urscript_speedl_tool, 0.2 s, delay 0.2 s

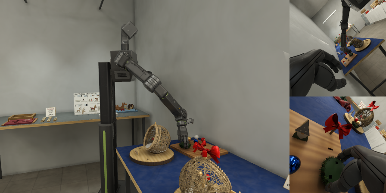R 247 435 1243, 0 100 0, -3 0 -100, 56, tips 13 4 104, 20 72 105, 5 73 105, -8 33 51, -18 33 46. L 68 107 1968, 10 91 -41, -23 42 88, 22, tips 12 -22 104, 20 -56 106, 5 -57 105, -8 -34 56, -18 -33 50. Base. Camera 473, 0 10 100, 100 2 0

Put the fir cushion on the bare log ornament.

speedl(in_tool([0.004, 0.000, -0.025, 0.00, 0.00, 0.00]), a=5) # right
rq_move(125) # right
set_thumb([0.000, 0.000, 0.000]) # right
set_index([0.000, 0.000, 0.000]) # right
set_middle([0.000, 0.000, 0.000]) # right
set_ring([0.000, 0.000, 0.000]) # right
set_little([0.000, 0.000, 0.000]) # right
speedl(in_tool([0.000, 0.000, 0.000, 0.00, 0.00, 0.00]), a=5) # left
rq_move(185) # left
set_thumb([0.000, 0.000, 0.000]) # left
set_index([0.000, 0.000, 0.000]) # left
set_middle([0.000, 0.000, 0.000]) # left
set_ring([0.000, 0.000, 0.000]) # left
set_little([0.000, 0.000, 0.000]) # left
set_base([0.000, 0.000, 0.00])
